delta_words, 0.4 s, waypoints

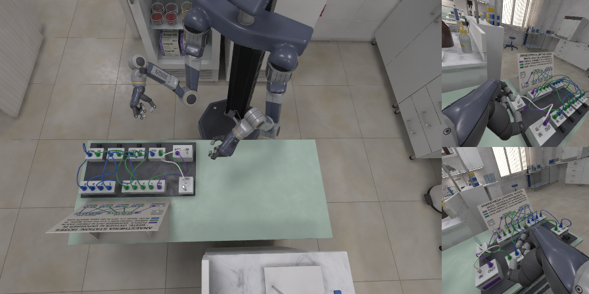R -291 962 521, 56 65 -52, -68 0 -73, 14, tips 17 27 106, 17 67 108, 7 44 75, -10 40 66, -21 39 59. L -8 948 357, -72 69 13, 19 1 98, 13, tips 18 -27 107, 17 -67 108, 6 -43 74, -10 -41 66, -21 -39 59. Base. Camera 1963, 4 93 36, 100 -4 0

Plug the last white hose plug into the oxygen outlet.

R right 0 open 1t500500500i500501500r500500500l501500500 L right 87 down 3 near 35 tipaway 0 open 1t501500500i500500500m500500500r500500500l499499499 B500499500
